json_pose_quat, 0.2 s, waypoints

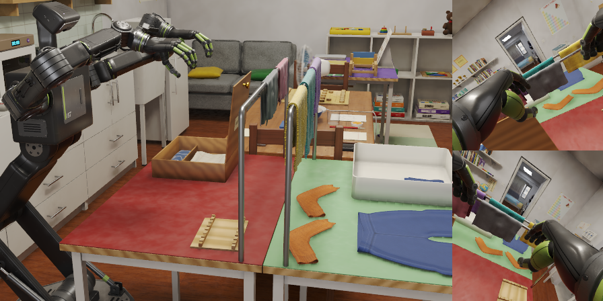R 533 -83 1245, 52 14 -84, 85 0 53, 46, tips 15 17 125, 21 77 125, 4 78 125, -12 78 121, -27 80 109. L 534 91 1252, 53 -13 -84, -84 0 -54, 46, tips 15 -16 124, 21 -77 126, 4 -78 125, -13 -78 121, -28 -80 109. Base. Camera 1046 -1751 1527, -21 93 -30, 97 22 -1
{"right": {"position": [0.533, -0.083, 1.245], "rotation": [0.145, 0.664, 0.693, 0.240], "gripper": 0.046, "thumb": [0.015, 0.017, 0.125], "index": [0.021, 0.077, 0.125], "middle": [0.004, 0.078, 0.125], "ring": [-0.012, 0.078, 0.121], "little": [-0.027, 0.080, 0.109]}, "left": {"position": [0.534, 0.091, 1.252], "rotation": [0.154, -0.666, 0.689, -0.242], "gripper": 0.046, "thumb": [0.015, -0.016, 0.124], "index": [0.021, -0.077, 0.126], "middle": [0.004, -0.078, 0.125], "ring": [-0.013, -0.078, 0.121], "little": [-0.028, -0.080, 0.109]}, "base": [0.000, 0.000, 0.000]}

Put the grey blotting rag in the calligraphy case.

{"right": {"position": [0.547, -0.079, 1.249], "thumb": [0.015, 0.016, 0.125]}, "left": {"position": [0.547, 0.095, 1.256], "ring": [-0.012, -0.078, 0.121]}}
